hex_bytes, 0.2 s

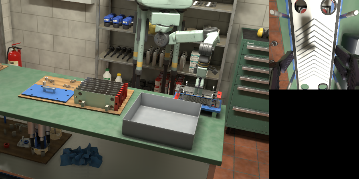R 427 746 1682, 0 100 0, -28 0 -96, 89. Base. Camera 870, 3 42 91, 100 -7 0

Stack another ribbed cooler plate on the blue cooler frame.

7F980790580080080055A800800800
